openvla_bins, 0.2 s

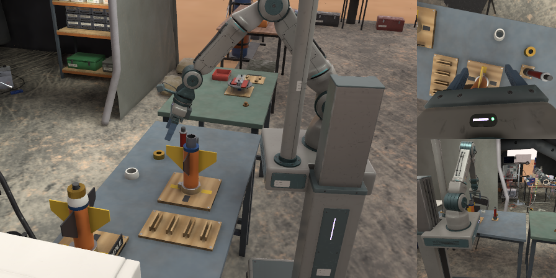R -144 -28 1510, -40 82 41, -4 -46 89, 85. Base. Camera 1685, 3 -88 -47

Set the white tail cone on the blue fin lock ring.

98 143 150 129 124 130 197 128 128 128
